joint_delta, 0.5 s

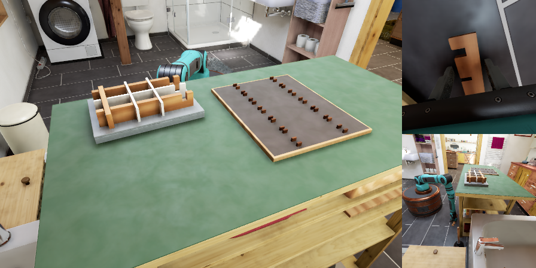R joints 5 71 107 10 2 -117, 700 -58 20, 0 0 -100, -98 -21 -1, 56. Base. Camera 1592 115 1253, -79 -4 -62, -5 100 0

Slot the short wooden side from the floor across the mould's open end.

R500505495496500509500 B500500500
